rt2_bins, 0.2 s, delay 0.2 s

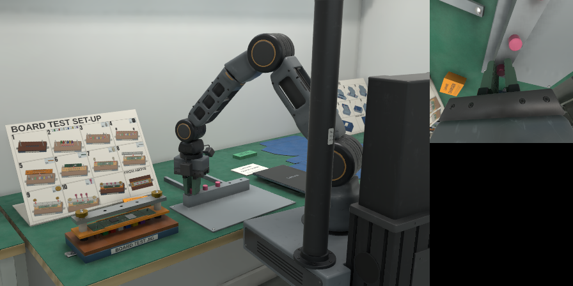R 438 215 857, 0 0 -100, -77 -63 0, 15. Base. Camera -693 756 1322, 85 -47 -25, -48 -88 -1

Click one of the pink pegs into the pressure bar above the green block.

0 128 128 140 128 128 128 236 128 128 128
